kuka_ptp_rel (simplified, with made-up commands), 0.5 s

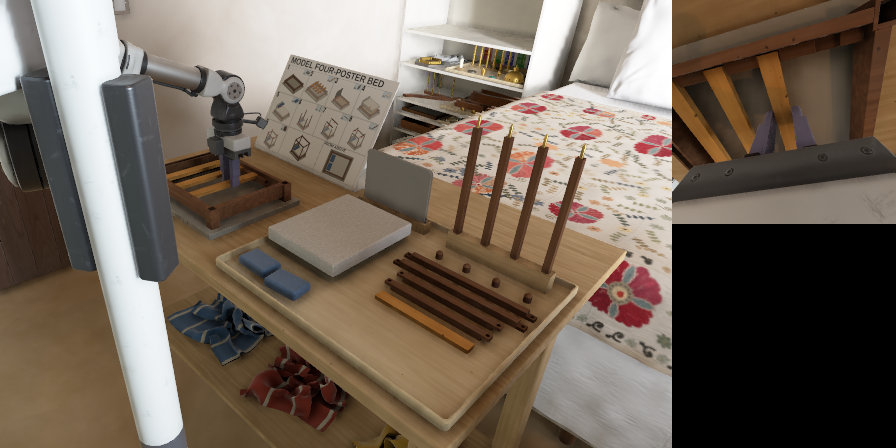R joints -41 97 112 80 79 70 -3, 827 43 54, 0 0 -100, -54 -84 0, 23. Torso joints 666. Base. Camera -222 -400 571, 86 15 -49, 19 -98 5

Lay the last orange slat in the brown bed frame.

PTP_REL {A1 -0.59, A2 2.19, A3 -1.51, A4 1.94, A5 -1.25, A6 1.50, A7 0.02}
GRIP(29.8)
